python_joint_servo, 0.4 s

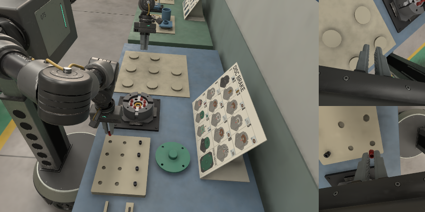R joints 101 38 -119 134 -67 -9 89, 381 -255 84, 1 1 -100, -100 -5 -1, 10. L joints 104 54 -104 123 -58 13 119, 451 227 187, 2 -44 -90, -69 -66 31, 12. Torso joints 786. Base. Camera 583 -790 769, -2 72 -70, 99 9 6
right.servo_j([1.764, 0.663, -2.081, 2.342, -1.174, -0.161, 1.560])
right.gripper.move(0.010)
left.servo_j([1.811, 0.941, -1.810, 2.144, -1.020, 0.230, 2.080])
left.gripper.move(0.012)
torso.move(0.786)
base.move(0.000, 0.000, 0.000)

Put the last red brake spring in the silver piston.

right.servo_j([1.840, 0.461, -2.003, 2.268, -1.179, -0.008, 1.705])
right.gripper.move(0.007)
left.servo_j([1.810, 0.941, -1.810, 2.145, -1.020, 0.229, 2.080])
